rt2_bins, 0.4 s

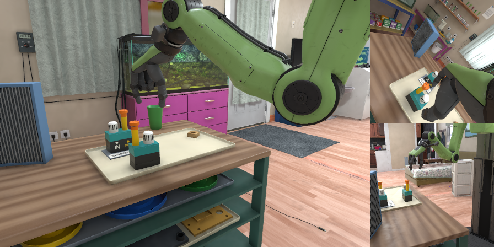R 511 -192 206, 5 -13 -99, 100 6 4, 40, tips 15 9 124, 16 84 126, 6 44 74, -10 40 66. Base. Camera 83 224 302, 58 -77 -26, -80 -60 -1

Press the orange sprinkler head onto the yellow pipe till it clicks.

1 128 128 128 128 128 128 149 128 128 128 128 128 128 128 128 128 128 128 128 128 128 128
